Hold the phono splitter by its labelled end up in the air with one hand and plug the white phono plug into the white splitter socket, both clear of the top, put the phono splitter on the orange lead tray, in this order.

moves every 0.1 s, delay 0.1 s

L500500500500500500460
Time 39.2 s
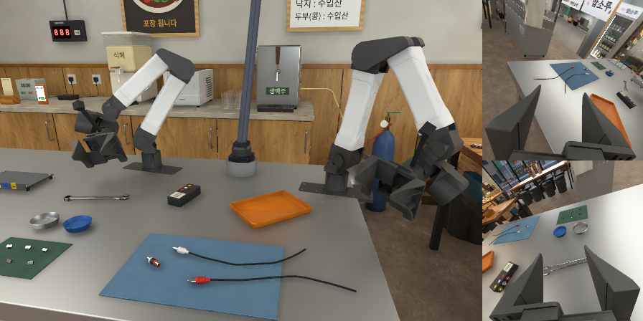C518 R396570456509540409401512496075 L562569398420528447442485580075

R504501497501497503500 L496500499500502499460
R510502494504491509500 L490500497500506497472
R515502491505487513500 L486500495500509495500
R517502491505486515500 L485499495500510494500
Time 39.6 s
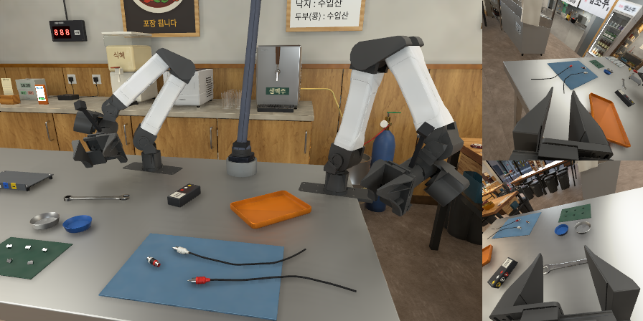C518 R399570454512543411401504489075 L559569397418529451446486583034

R517503492505486515500 L485499495500510494500
R517503493505485515500 L484499495499510494500
R517503493505485515500 L484499495499509494500
R517504493504485515500 L483498495499509494500
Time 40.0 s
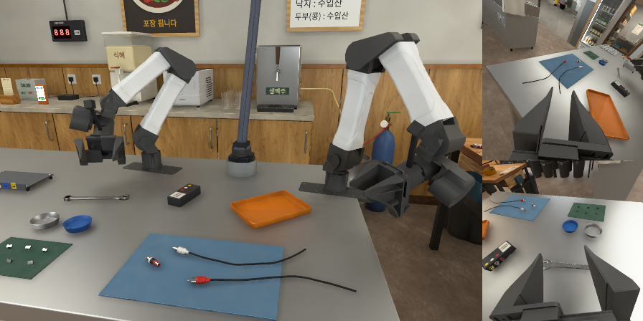C518 R405571451519551416406486469075 L553568395414535463457489589034

R518504494504485514500 L482498495499510494500
R518503494504485515500 L481499496499510494500
R517503494505485515500 L480500496499510494500
R517503495505485515500 L480501495499510494500
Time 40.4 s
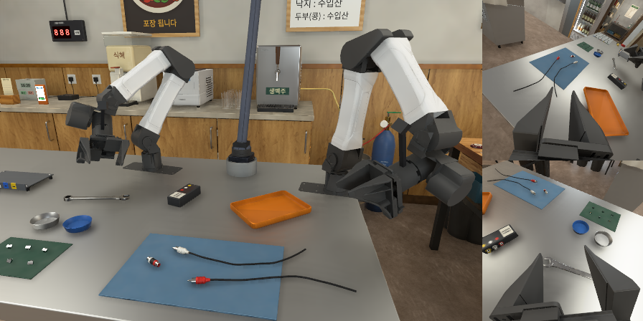C518 R412573448524560423418470451075 L546568393413541474468492594034

R516503496504485514500 L480501495499510494500
R516504496504484514500 L480502495499509494500
R515504496504484515500 L479503495500509494500
R515503496503485515500 L478504495500509494500
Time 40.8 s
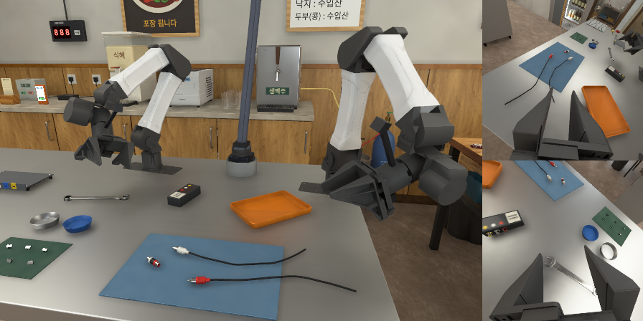C518 R418574446527569432438459434075 L537568392413547484480496598034

R514503497503485515500 L477505495500509494500
R515503498503485514500 L477505496499510494500
R515503498503485515500 L476505496499510494500
R515503499503485515500 L474505495499509494500
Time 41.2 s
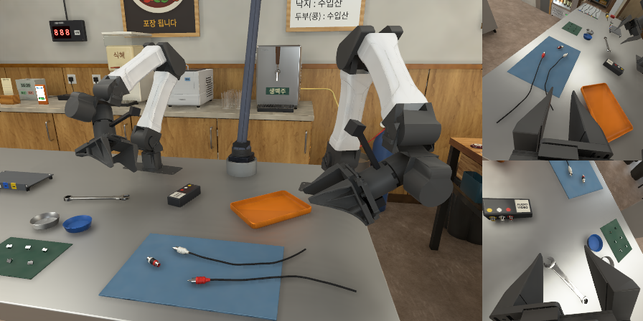C518 R424575445525576440462450422075 L528570390416554495493497600034

R514503499503485515500 L472506495500509494500
R514504499503485514500 L472508495500509493500
R515504498503485514500 L472509495499509493500
R515504498503485515500 L471509495499508494500
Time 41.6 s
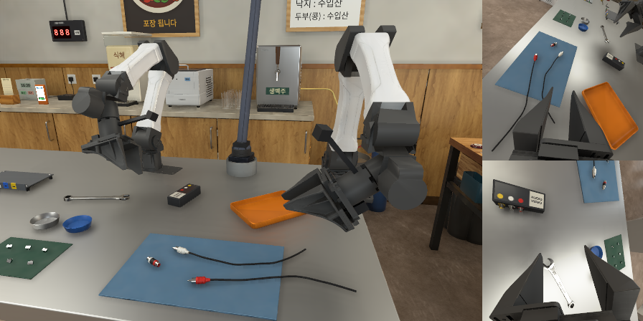C518 R430577444521582447489448415075 L517572388421561505505498600034

R514503498503485515500 L471509495499508494500
R514503498503484515500 L471510496499508494500
R514503498503485515500 L472510497499507494500
R514503498502485515500 L472511497499507494500
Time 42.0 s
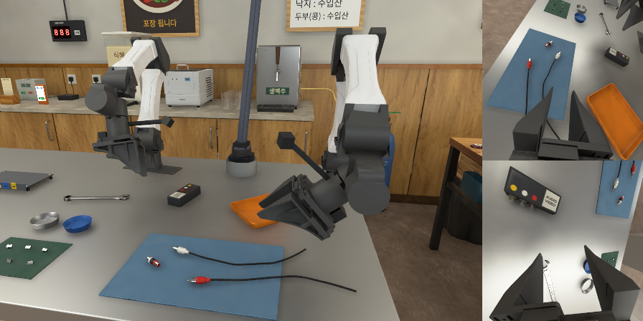C518 R436578443514588454517452414075 L506576386427567513516498599034

R513502499502485515500 L471510496498507494500
R513502499502485515500 L471510496498507495500
R514503499502485515500 L471510498498506495500
R514504499502485515500 L472511500499506494500
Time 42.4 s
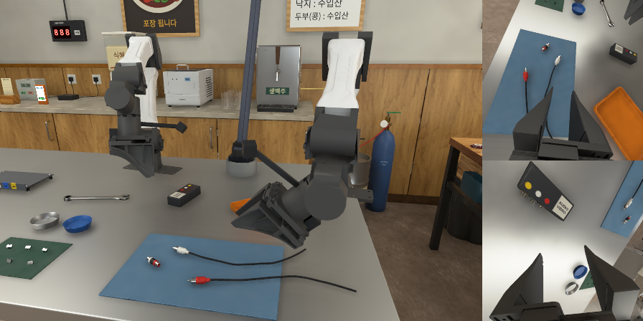C518 R442579442504590457543460419075 L494579385433572518525500597034

R514505500502485515500 L471511500499506494500
R515505499502485515500 L471511499498506495500
R515506499501485515500 L471512500498506495500
R515506499501485515500 L473512501498506495500
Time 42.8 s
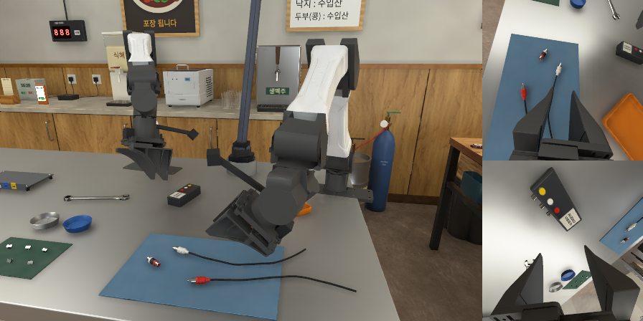C518 R448581442494591459566473430075 L483583385440577521533500594034

R515506500501485516500 L475512501499505495500
R515506499501485516500 L479510502499504495500
R515506499501486515500 L483509502499503496500
R516506499500486515500 L486507503499502497500
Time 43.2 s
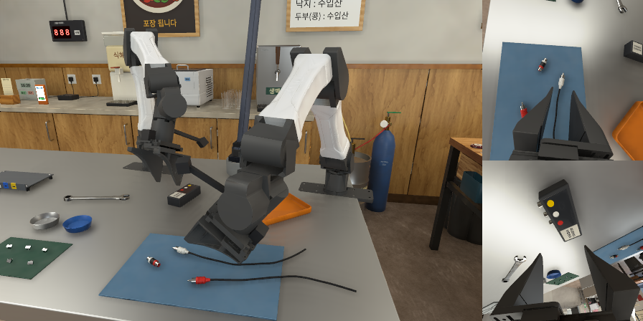C518 R454584442484589458583489445075 L474587385446581523539500592034

R513504500500489512500 L490506502
R507502500500494507500 L495504501500501499500
hold
R500500500500499501500
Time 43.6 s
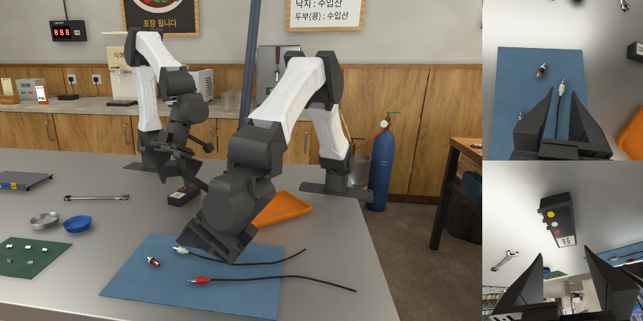C518 R458585442478587455589500455075 L470588386447582523541501591034

hold
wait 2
R503511497497498501500 L497512502499503498500
R506522494495498502487 L494522503499505497496
R505526496 L497526503
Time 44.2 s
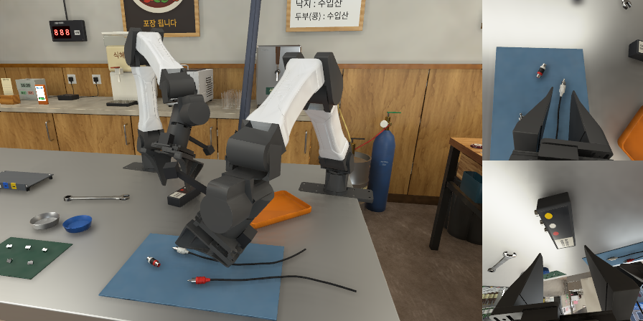C518 R459588441478585453590499456075 L470590386449582524543501590034

R502522499 L501521502500501498500
R500513501 L501512502
hold
L501505501
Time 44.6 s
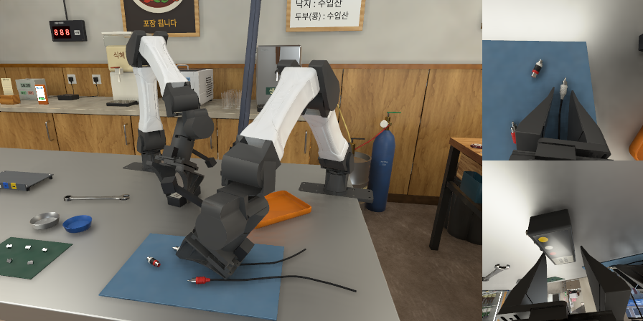C518 R460595441478584451590499457062 L469596387450583524544500590030

R499502500500500500460 L501505501501500499470
R499502500500500500460
R500502501500499500460
L501505502
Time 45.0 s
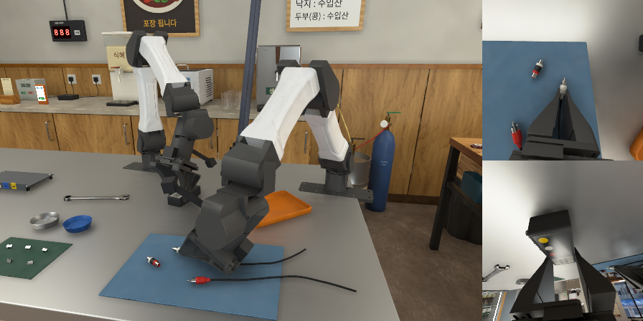C518 R460595441478584451590499456039 L469596386450583525544500590011

hold
R500502501
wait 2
R500486499501498501500 L501498501
R502472498502495503500 L501489501
R507468497502490505500 L501480503499503500500
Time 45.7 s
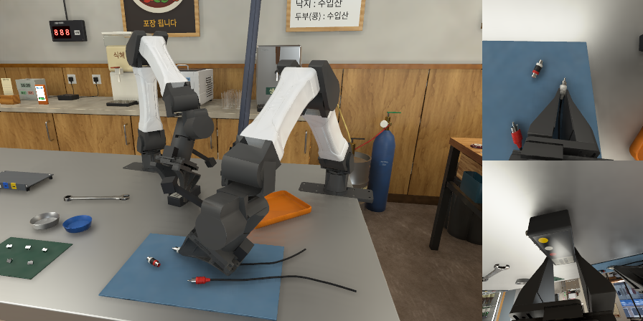C518 R459594441478585452591500458039 L470596386450583525544500590011

R509475496502486506500 L502474504496505501500
R511482497503483507500 L503472506494507503500
R510486496504482508500 L505474505493508504500
R510489496505482509500 L504479508492509504500
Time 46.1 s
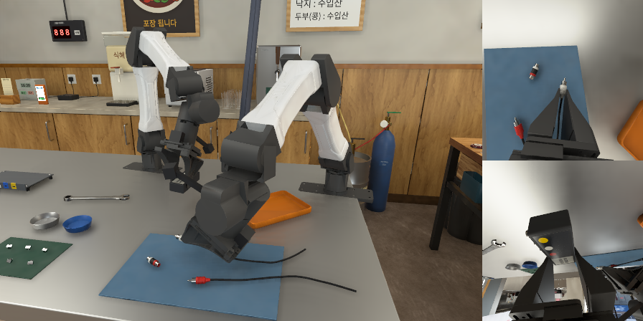C518 R462584440479585451596509474039 L471589388451584526549502587011

R510490497505482509500 L505483509493509504500
R510491497505483509500 L508486509493509503500
R510492497504483508500 L507487511493510503500
R510493497504482508500 L508488509493509503500
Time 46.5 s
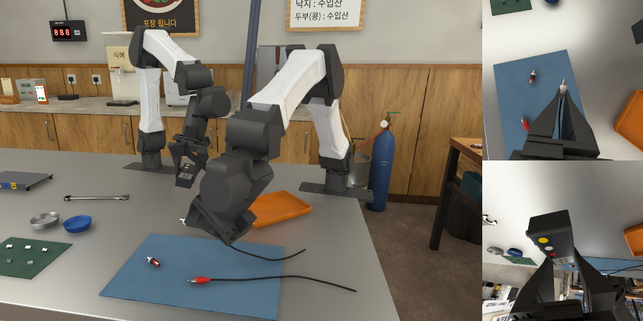C518 R466580439480585452598522499039 L473582391450583524559513580011

R510493497505482509500 L507488509493509503500
R510493496505482509500 L507489510494509503500
R510493497504482509500 L507490510494509503500
R510494498504482509500 L507491510493509503500
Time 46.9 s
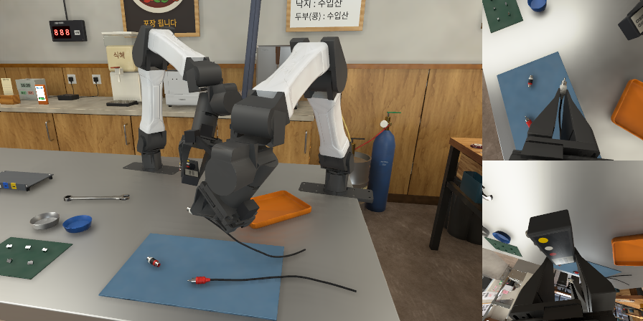C518 R470578437482586453592532523039 L475578394450583522567522571011

R510495498504482509500 L507490509493510503500
R510496497504483509500 L507490509493510503500
R509496497505483510500 L507490509493509503500
R509497497505482510500 L507491510493509503500
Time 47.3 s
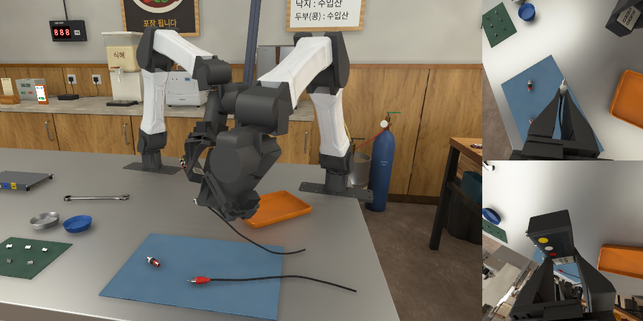C518 R474576436483586453579541546039 L478575398449583521575530559011

R509498497504482510500 L507492511493509503500
R509498497504483509500 L507492510493510503500
R510498497504483509500 L507492509493510503500
R510499497505483510500 L506492509493509503500
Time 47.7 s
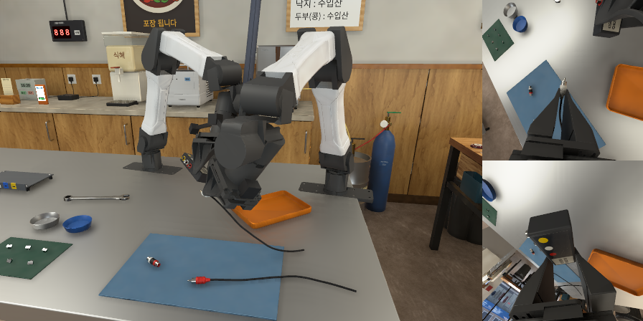C518 R477575435483587454560547565039 L481572402449583521580538547011

R510500498505482510500 L507492510493509503500
R510500497504482510500 L507492510493509503500
R511500497504483510500 L507492509493509503500
R511501496505483510500 L507493510493509503500
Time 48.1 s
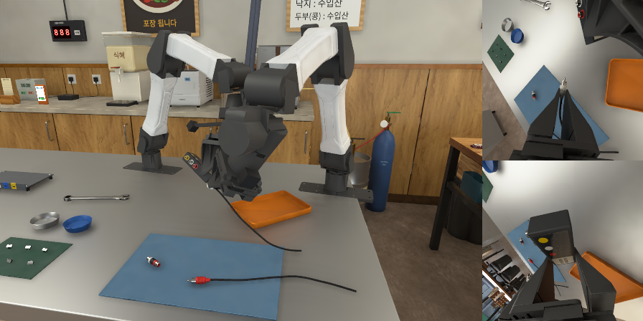C518 R481575434482588455536548580039 L483570405448583519583545533011

R511502496505483510500 L507493510493509503500
R510503496505483510500 L508493510493510503500
R510503496505483510500 L508492510493510503500
R511503496505482510500 L507492513494509503500
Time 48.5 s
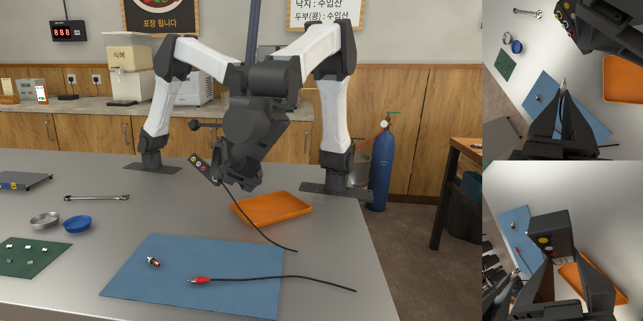C518 R486576433481588457510546588039 L486567408447583518584550518011

R512504496505482510500 L506493514494508503500
R512505497505483510500 L503497514496506502500
R511505497504484509500 L500500513
R508502498503489506500 L499501508499502501500
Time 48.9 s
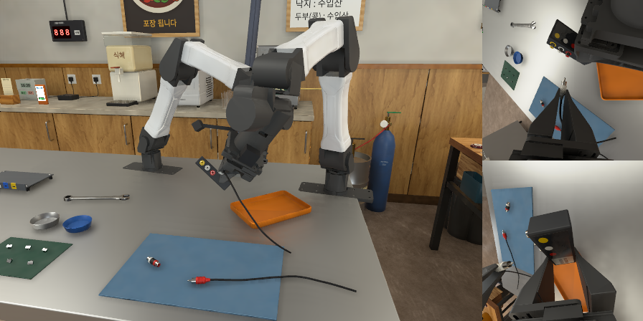C518 R490578432479588458483539591039 L488565413446582518584554505011

R503500499
L500499501
hold
hold
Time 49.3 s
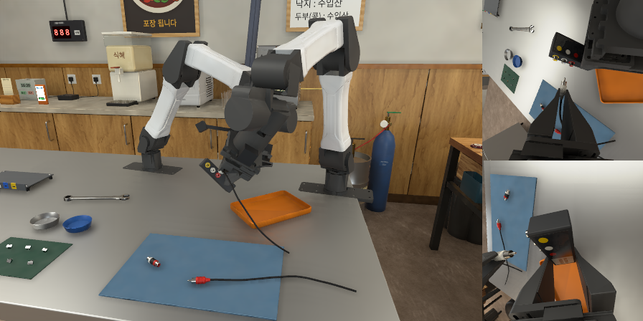C518 R492579431479589459473536590039 L487566415446582519584554504011

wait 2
L496501504498500500500
L493503507498501499500
L492503509
L493503508
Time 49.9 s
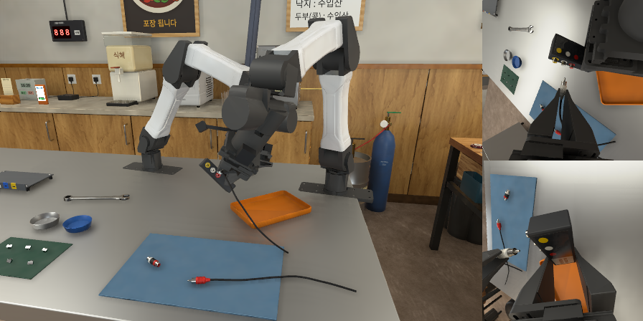C518 R492579431479589459473536590039 L486566417447583518584554503011

L495503507499500500500
L497502506
hold
L499499501499500500500
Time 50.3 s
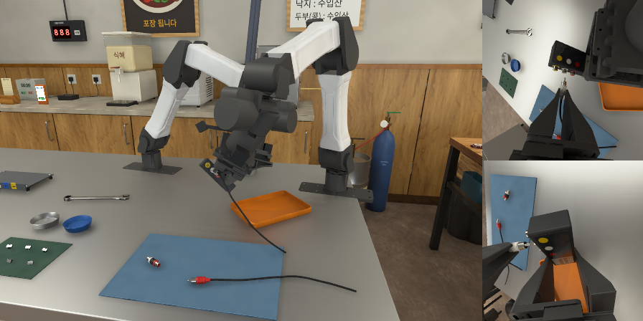C518 R492579431479589459473536590039 L484568419447583518585553502011

hold
hold
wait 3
L498497502
L497496503498499500500
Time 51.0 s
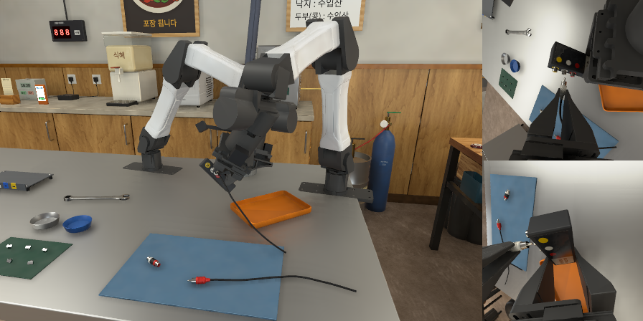C518 R492579431479589459473536590039 L484568420448583518585553502011

L497497504
L498498503
L500500503
L500500502
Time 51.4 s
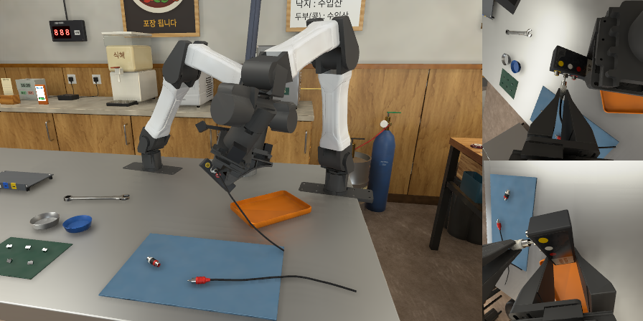C518 R492579431479589459473536590039 L483567421448584516585553502011

hold
L500500501
L499500502
L499500503
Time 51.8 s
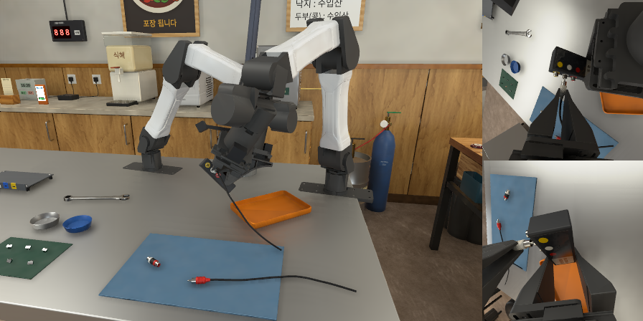C518 R492579431479589459473535590039 L483567422447583516585553502011

L499501504
L499502504
L499501503
L499501503
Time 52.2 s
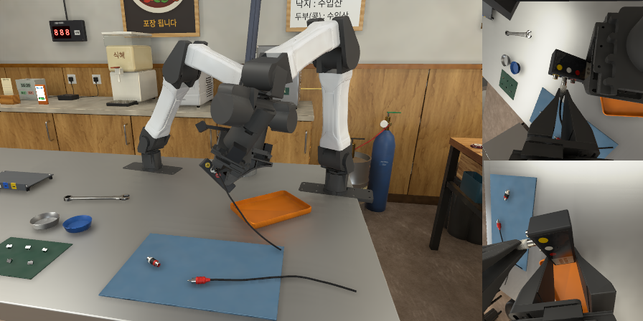C518 R492579431479589459473535590039 L483568423447583516585553502011

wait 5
R505492487494498499500 L503503518507503498500
R509483475488497498500 L507504532513505496500
R513474465482495497500 L510503545519507494500
R515466456477494497500 L513502555524509491500
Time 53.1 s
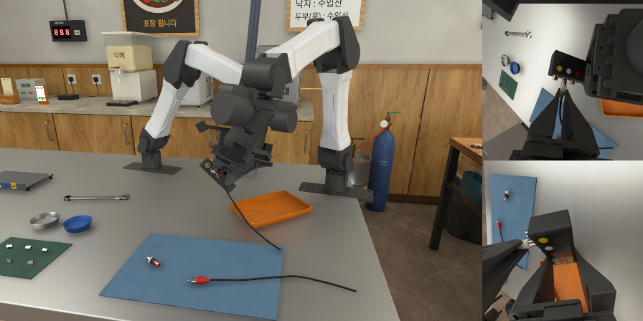C518 R492579431479588458474536589039 L483568424448583517585553502011

R513466455476496502500 L513502557526507486500
R509468456475498508500 L512501557527504479500
R507469456475499511500 L512500557528503475500
R505467456475498511500 L510497557528502475500
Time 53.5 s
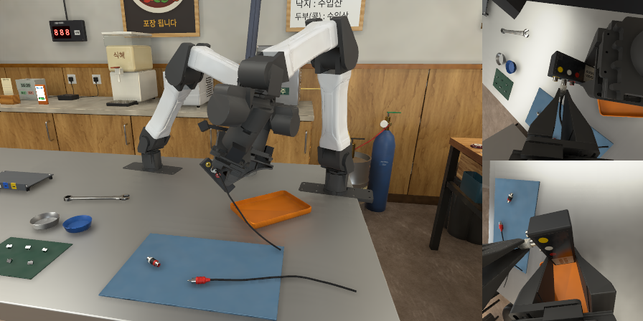C518 R491579430472585457472536589039 L483568424454586519589546506011

R505466455475497512500 L509495556528501476500
R505465456475495512500 L508494557527502478500
R509465457477492504500 L510496556525505488500
R514465459480490494500 L511498556522509500500
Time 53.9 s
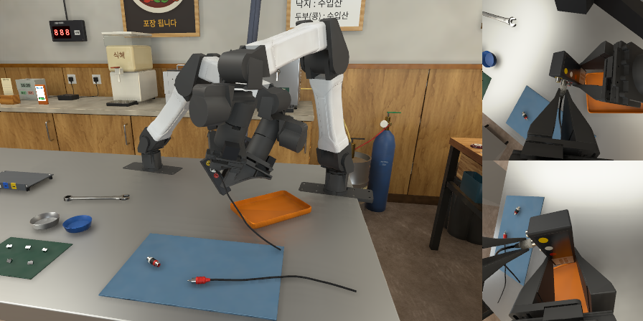C518 R489580429456578455471535589039 L482568425471593522595525516011

R516464459481488488500 L511499555520512508500
R515460459481488487500 L510497555520513511500
R515457458480488486500 L510496554520513513500
R516457458480489485500 L510497551519513512500
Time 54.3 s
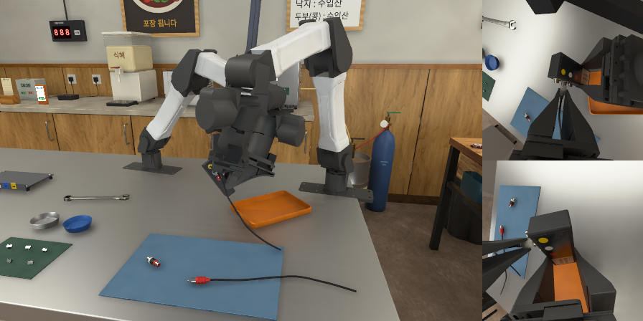C518 R491580430468584456473536589039 L483569425462590520593536510011

R513465465483492489500 L508498542516510508500
R509475473487495495500 L505498530512507503500
R505483482491496498500 L503498518508504501500
R501489491496498499500 L501497506504502502500
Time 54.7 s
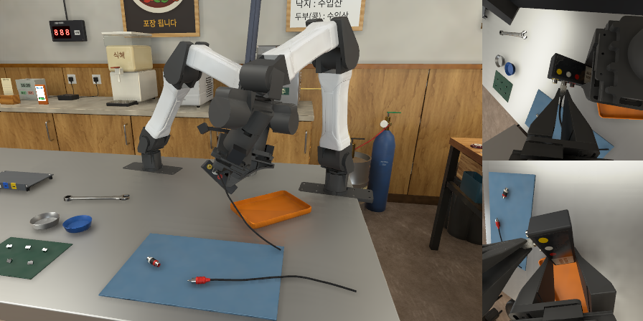C518 R492580431479588458474536589039 L483569425450585518586550503011

R497497501501499501500 L497495494499500504500
R494501509504501502500 L495494485495498505500
R495500505502500501500 L495494491496499504500
R496497498500500501500 L496495496499500504500
R497497499500499501500 L496495497499501504500
R497497500 L496495497
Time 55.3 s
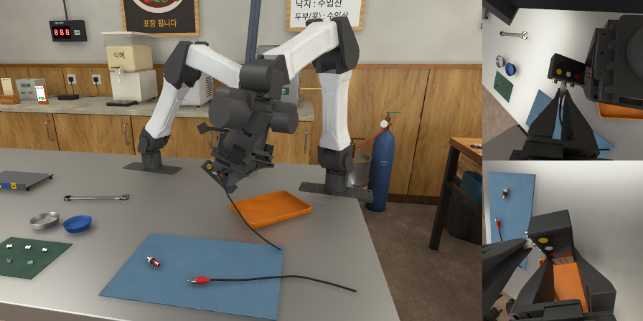C518 R493580431480589458474536589039 L483569424450585517586550503011

hold
hold
hold
R498498500500500501500
hold
hold
L497495498499500503518
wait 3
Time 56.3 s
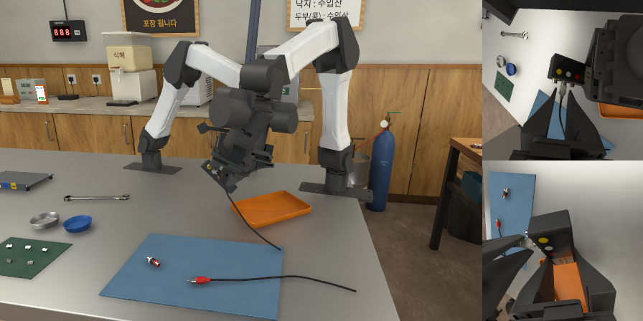C518 R492580431480589458474536589039 L483569424450585517586551503029

L501489497
L508477496
L517469489499499503500
L524468478499495502500
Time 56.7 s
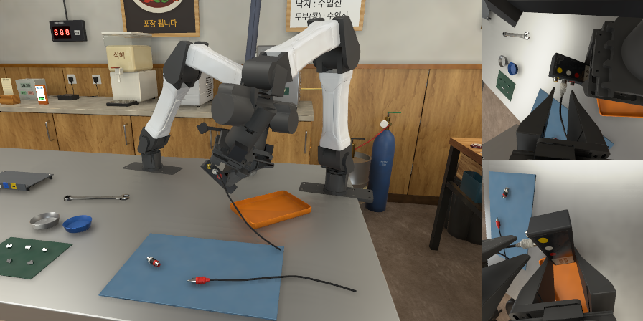C518 R492580431480589458474536589039 L485566423449584517586552503029

R502496501502500498500 L528474467498491502500
R510493501505499491500 L530481461498487502500
R518491501508498486500 L532486460498484502500
R521490501509498484500 L534488461498483502500
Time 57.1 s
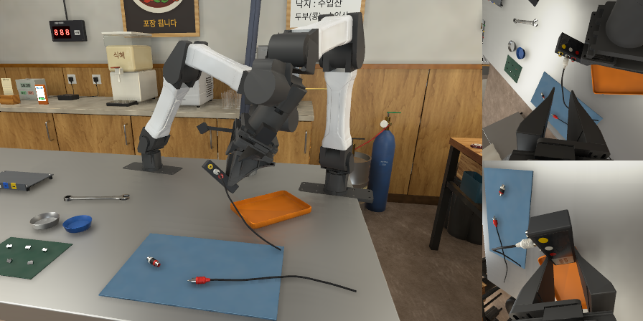C518 R494579432484591461475534591039 L496557411446583509584553512029

R523489501508499483500 L537489463498482502500
R522491501508499483500 L540490465498482502500
R523492501508499483500 L542490467497482502500
R524494500508499483500 L544490469497482501500
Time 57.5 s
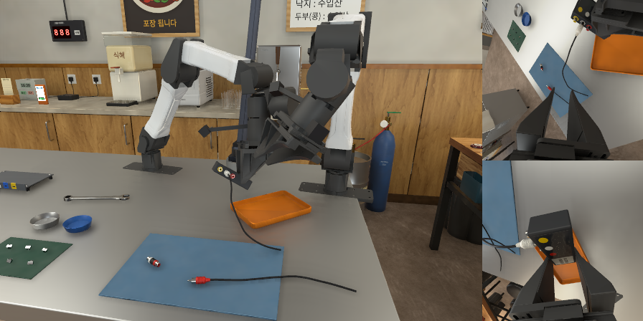C518 R503578433505597474480526594039 L511554396444583493578555531029

R525496499508498482500 L545490473497482501500
R525500499509498483500 L545491477497482501500
R526504499509499483500 L540493482498484501500
R527508498510499484500 L532495488498488501500
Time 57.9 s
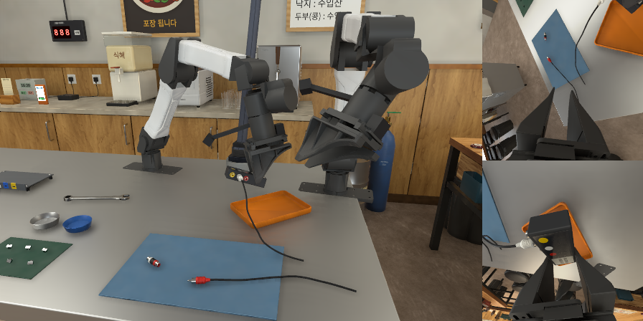C518 R512578434527595488483517597039 L529551385448582477568556547029

R527511498510498485500 L521496493499492501500
R525514498510498486500
R520511498508499489500 L503498500
R511505498
